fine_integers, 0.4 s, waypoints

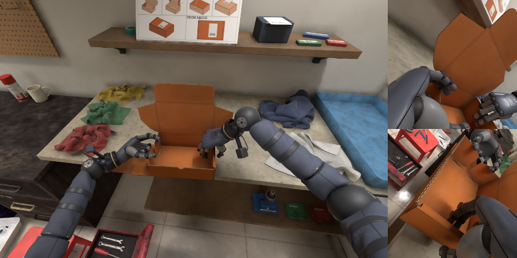R 536 -4 868, 15 -9 -98, -3 100 -9, 34, tips 15 22 124, 23 71 125, 7 71 125, -10 39 64, -21 39 58. L 513 216 905, 2 -100 -2, -100 -2 -10, 57, tips 18 -12 125, 24 -84 125, 7 -84 125, -10 -40 65, -21 -39 59. Base. Head 8 44. Camera 129 11 1393, 71 10 -69, 14 -99 0
53592,-380,86815,-610,29888,-1339,3384,1516,2231,12417,2336,7118,12522,660,7111,12540,-995,3905,6411,-2140,3870,5802,51277,21572,90514,11885,-12835,12870,5654,1753,-1212,12464,2361,-8359,12522,732,-8373,12488,-974,-4044,6503,-2098,-3888,5851,0,0,0,1406,7665

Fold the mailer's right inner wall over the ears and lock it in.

53674,-1143,90699,-875,30924,-1026,3422,1505,2256,12416,2334,7053,12547,658,7103,12537,-1004,4139,7051,-2095,3853,5947,51411,21507,90168,11907,-12829,12819,5798,1473,-1117,12429,2358,-8380,12522,621,-8347,12487,-980,-4053,6523,-2064,-3886,5845,1,0,-1,1402,7666
